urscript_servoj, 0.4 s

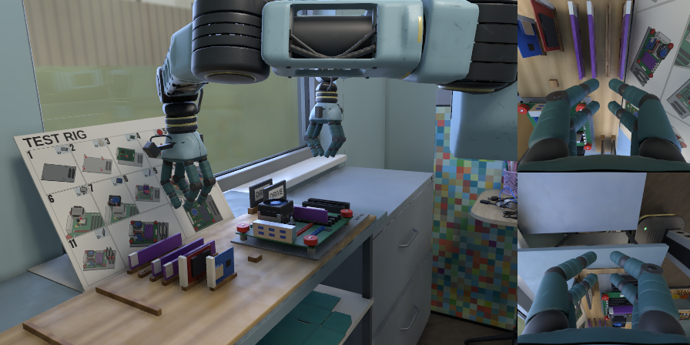R joints 98 57 -103 95 -80 79 37, 504 -264 135, 0 13 -99, -100 2 0, 17, tips 19 -17 131, 19 16 132, -19 17 131, -19 -17 131. L joints 97 37 -105 75 -81 80 37, 563 216 119, -1 -1 -100, 100 -1 -1, 12, tips 19 14 131, 19 -14 131, -19 -14 131, -19 14 131. Torso joints 680. Base. Camera -5 783 342, 56 -80 -22, -82 -56 -5
servoj([1.7163, 0.9976, -1.7987, 1.6515, -1.3932, 1.3772, 0.6487]) # right
rq_move(216) # right
set_thumb([0.019, -0.017, 0.131]) # right
set_index([0.019, 0.016, 0.132]) # right
set_middle([-0.019, 0.017, 0.131]) # right
set_ring([-0.019, -0.017, 0.131]) # right
servoj([1.6860, 0.6397, -1.8368, 1.3164, -1.4219, 1.4044, 0.6408]) # left
rq_move(228) # left
set_thumb([0.019, 0.014, 0.131]) # left
set_index([0.019, -0.014, 0.131]) # left
set_middle([-0.019, -0.014, 0.131]) # left
set_ring([-0.019, 0.014, 0.131]) # left
set_torso([0.680])
set_base([0.000, 0.000, 0.0000])

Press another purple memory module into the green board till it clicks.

set_thumb([0.018, -0.016, 0.131]) # right
set_index([0.019, 0.016, 0.131]) # right
set_middle([-0.019, 0.018, 0.131]) # right
servoj([1.5884, 0.5967, -1.8329, 1.0148, -1.4232, 1.3598, 0.3857]) # left
set_middle([-0.019, -0.013, 0.131]) # left
set_base([0.000, 0.000, 0.0002])
